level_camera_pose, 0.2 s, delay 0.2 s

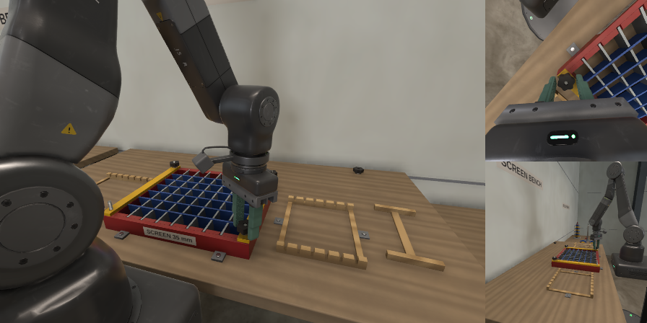R 0 280 375, -6 100 -4, -57 0 82, 39. Base. Camera 345, -1 36 93, 100 2 0
R500570344494600496443500582039 B500500500

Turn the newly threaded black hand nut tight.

R500569344497600498443500582039
